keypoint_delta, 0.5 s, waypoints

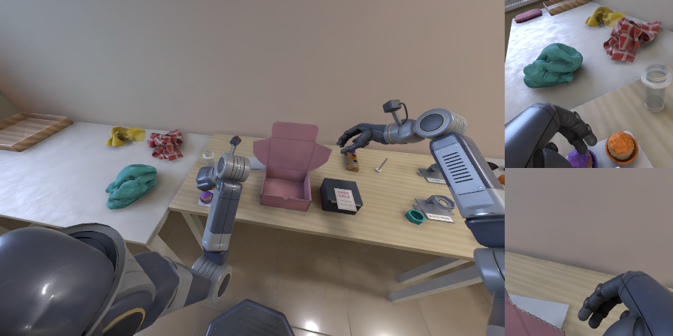R 320 364 477, -56 82 10, 18 0 98, 26, tips 15 26 124, 23 67 125, 6 67 125, -10 40 66, -21 39 59. L -137 480 414, 9 93 36, 97 0 -23, 53, tips 15 -8 125, 23 -76 125, 6 -75 125, -10 -40 66, -22 -39 60. Base. Camera 578, 0 70 71, 100 0 0

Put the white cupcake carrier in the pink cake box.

R499500500500499496502499505t500500500i500500500m500499500r500500500l501500501 L501508503475500507526500494t500484499i500509500m500509500r500500500l500500500 B500500500
